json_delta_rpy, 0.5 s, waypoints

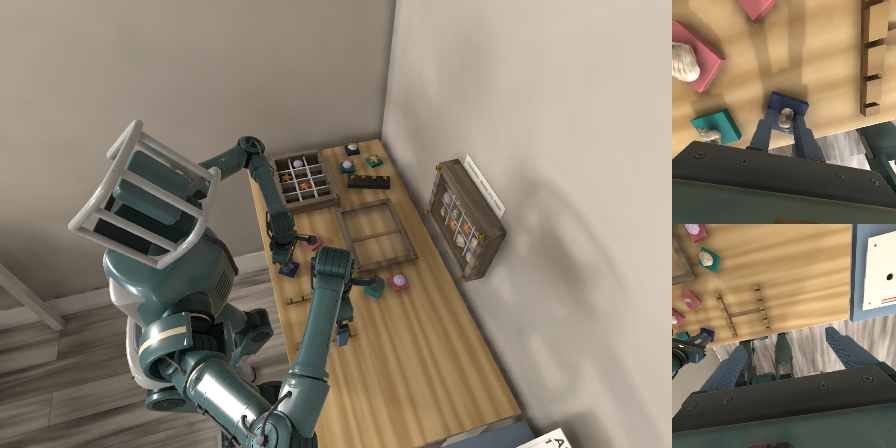R 358 -213 321, 0 0 -100, 0 -100 0, 110. L 304 140 30, 0 0 -100, -51 -86 0, 28. Base. Camera 242 -619 1180, 17 60 -78, 96 -28 0

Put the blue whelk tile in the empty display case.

{"left": {"position": {"x": 0.1, "y": -0.3, "z": 0.0}, "rotation": {"roll": -0.1, "pitch": -0.1, "yaw": 0.1}, "grip": 0.08}, "base": {"forward": 0.0, "left": 0.1, "turn_left": 0.0}}
